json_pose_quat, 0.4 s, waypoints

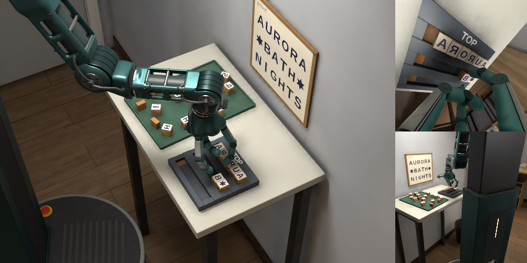R 490 -140 63, 16 -36 -92, 39 -83 39, 40, tips 0 30 107, 24 14 153, -24 14 153. Base. Camera 391 -1190 1357, 4 67 -74, 100 -8 -2
{"arm": {"position": [0.490, -0.140, 0.063], "rotation": [0.195, 0.956, 0.214, 0.041], "gripper": 0.040, "thumb": [0.000, 0.030, 0.107], "index": [0.024, 0.014, 0.153], "middle": [-0.024, 0.014, 0.153]}, "base": [0.000, 0.000, 0.000]}

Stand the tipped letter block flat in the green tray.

{"arm": {"position": [0.485, 0.021, 0.061], "rotation": [0.242, 0.884, 0.387, 0.103], "index": [0.023, 0.014, 0.154], "middle": [-0.025, 0.014, 0.153]}}
